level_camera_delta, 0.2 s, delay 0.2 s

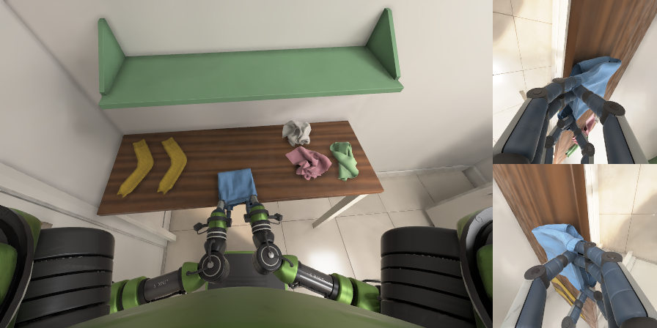R 18 691 247, -18 71 68, -3 69 -73, 0, tips 0 -5 146, 12 4 147, -12 4 147. L -81 690 228, 7 71 70, -14 -69 71, 0, tips 0 6 146, 12 -6 148, -12 -4 147. Base. Camera 1531, 0 85 52, 100 0 0

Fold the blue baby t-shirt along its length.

R499465514494500499500t500523486i500480489m500480489 L499465514494500500500t500474485i500522488m500519490
